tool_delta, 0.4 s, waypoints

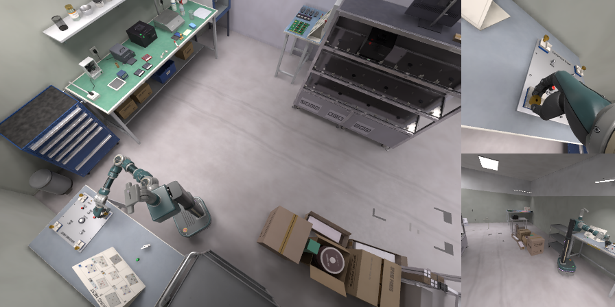R -1048 1672 206, 0 100 0, -66 0 -75, 17, tips 13 30 124, 24 60 125, 9 63 125, -10 43 56, -22 41 51. Base. Camera 2585, 1 91 42, 100 -1 0

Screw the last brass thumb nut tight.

R498500498500500527485t510538482i497485494m496477488r500499499l501499501 B500500500
